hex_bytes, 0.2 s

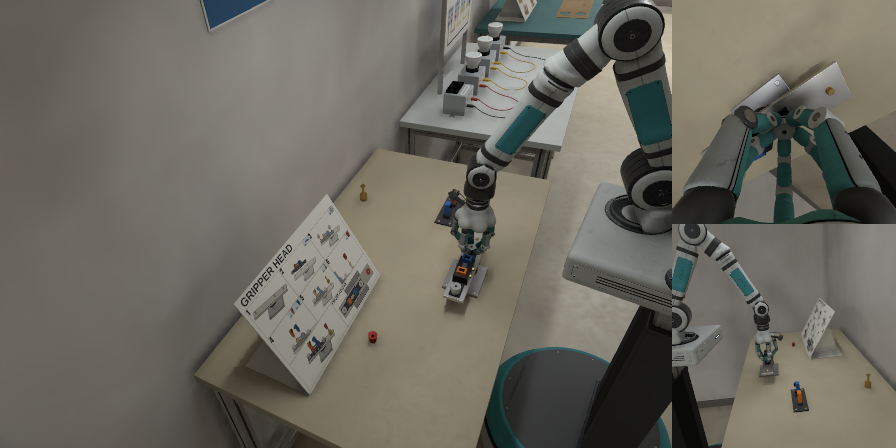R 299 906 944, 0 100 0, 89 0 -46, 21, tips 0 -18 146, 18 -6 146, 11 15 146, -11 15 146, -18 -5 146. Base. Camera 1004, -6 64 77, 100 9 0

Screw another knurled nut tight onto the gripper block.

802809819807804B62F618008008008008008008008008008008008008037F080A800800800
